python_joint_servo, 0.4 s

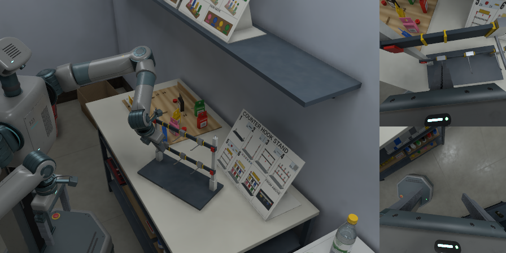R joints 102 83 -78 137 -70 105 -123, 354 -409 1014, 0 0 -100, 0 -100 0, 128. L joints 103 19 -108 109 -98 96 -32, 592 127 909, 24 39 -89, 86 -52 0, 2. Torso joints 635. Base. Camera 876 -1140 1999, -10 80 -60, 99 12 0
right.servo_j([1.786, 1.451, -1.353, 2.399, -1.228, 1.838, -2.144])
right.gripper.move(0.128)
left.servo_j([1.802, 0.328, -1.891, 1.901, -1.703, 1.672, -0.567])
left.gripper.move(0.002)
torso.move(0.635)
base.move(0.000, 0.000, 0.000)

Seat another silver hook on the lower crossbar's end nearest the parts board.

left.servo_j([1.802, 0.333, -1.893, 1.905, -1.706, 1.671, -0.567])
left.gripper.move(0.000)
